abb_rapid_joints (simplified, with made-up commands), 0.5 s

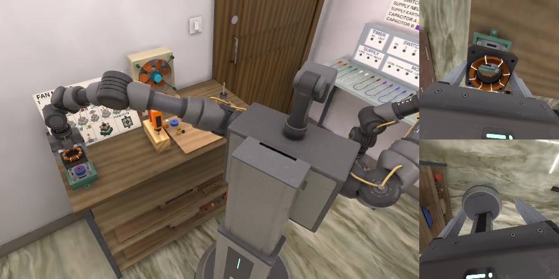R joints 127 15 -134 144 -43 0 -156, 342 -179 915, 0 0 -100, 0 -100 0, 110. L joints 56 140 -125 61 -44 49 -86, -285 757 954, 0 0 -100, 94 -34 0, 88. Torso joints 675. Base. Camera -587 -133 1762, 61 42 -67, 58 -81 2
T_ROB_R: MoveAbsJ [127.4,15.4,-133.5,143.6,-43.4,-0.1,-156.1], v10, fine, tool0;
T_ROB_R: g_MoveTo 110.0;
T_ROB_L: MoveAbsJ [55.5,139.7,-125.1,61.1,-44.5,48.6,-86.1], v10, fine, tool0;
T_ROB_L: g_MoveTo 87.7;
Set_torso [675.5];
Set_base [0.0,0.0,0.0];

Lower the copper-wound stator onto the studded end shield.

T_ROB_R: MoveAbsJ [127.3,15.6,-133.6,143.6,-43.4,-0.1,-156.3], v10, fine, tool0;
T_ROB_L: MoveAbsJ [59.5,138.9,-127.2,61.4,-43.4,45.4,-85.4], v80, fine, tool0;
T_ROB_L: g_MoveTo 78.4;
Set_base [0.1,0.0,0.0];
